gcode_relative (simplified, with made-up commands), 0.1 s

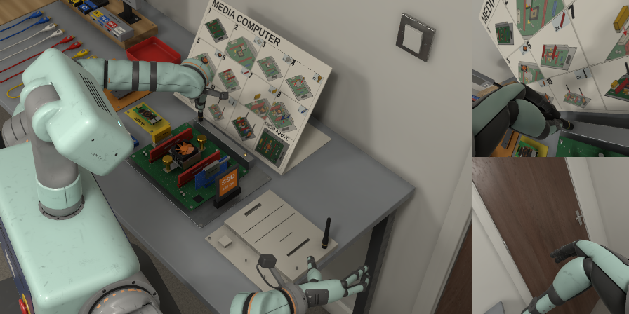R 439 -176 257, 72 60 -34, 67 -73 11, 81, tips 13 -10 103, 18 89 104, 3 90 105. L 496 497 85, 0 0 -100, -49 -87 0, 2, tips 13 -32 104, 18 -47 106, 3 -46 105. Base. Camera -85 -733 1306, 34 61 -72, 88 -48 1

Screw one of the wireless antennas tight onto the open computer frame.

T2 G91 G1 X-0.6 Y-0.4 Z-0.1 A0.1 B0.0 C-11.8 S0.0
